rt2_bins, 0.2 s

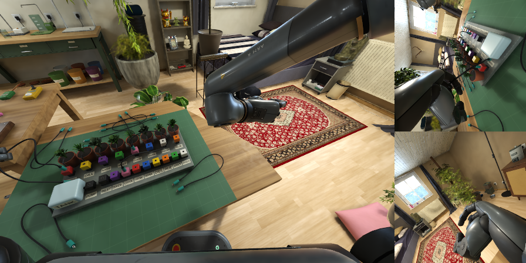R 501 -245 264, 83 -43 -35, -47 -88 -1, 5, tips 17 31 107, 25 62 109, 6 44 75, -13 40 66. L 358 609 168, 54 28 -80, -48 88 -2, 5, tips 17 -31 108, 25 -62 109, 6 -44 75, -13 -40 66. Base. Head -1 47. Camera 129 -2 525, 68 -2 -74, -3 -100 0

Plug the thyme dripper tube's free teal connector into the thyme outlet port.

0 128 128 128 128 128 128 241 128 128 128 128 128 128 128 128 128 128 128 128 127 125 132 109 126 133 242 128 128 128 128 128 128 128 128 128 128 128 128 128 128 128 128 128
